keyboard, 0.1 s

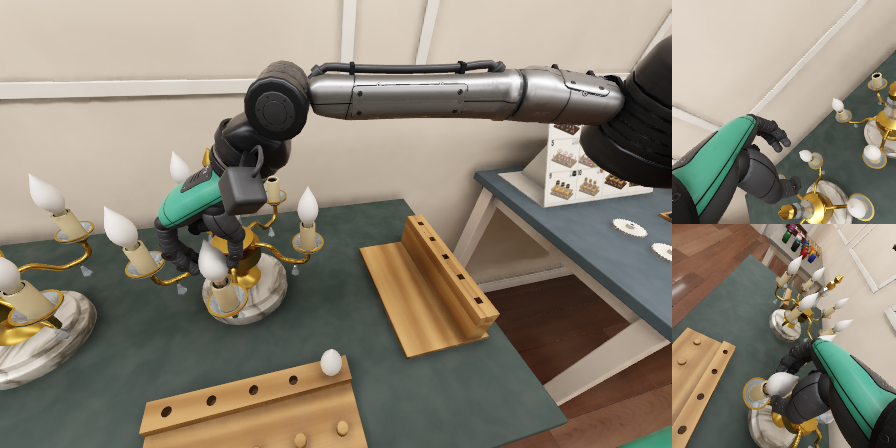R -147 266 232, 0 100 3, -100 1 -6, 28, tips 14 26 124, 23 69 125, 6 68 125, -10 40 61, -20 39 55. L -431 57 285, 0 100 0, 4 0 -100, 43, tips 15 -18 124, 24 -76 125, 6 -76 125, -10 -40 66, -21 -39 59. Base. Head -14 32. Camera 519, 2 65 76, 100 -4 0

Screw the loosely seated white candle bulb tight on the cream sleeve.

R> e9 j1 x15 L> x1
